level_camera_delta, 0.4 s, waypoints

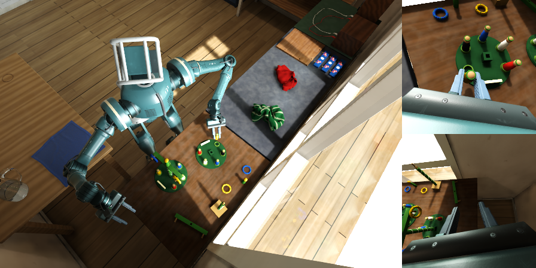R -265 994 88, 58 75 -33, -50 0 -87, 46. L 150 1251 584, 14 77 -63, -98 1 -20, 23. Base. Camera 1322, 4 90 43, 100 -4 0

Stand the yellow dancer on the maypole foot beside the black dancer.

R500500500500500500500 L500507500500500500477 B500500500
